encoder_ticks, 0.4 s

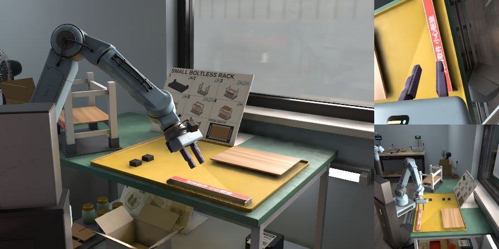R joints 57 20 -47 118 -25 20 -127, -61 -490 79, -42 -44 -79, -66 75 -6, 31. Torso joints 413. Base. Camera -1157 -288 492, 95 -16 -26, -17 -99 0
2699,2278,1510,3386,1761,2280,607,31,413,0,0,2048

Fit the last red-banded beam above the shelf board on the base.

2822,2291,1597,3364,1802,2289,476,31,413,0,0,2048
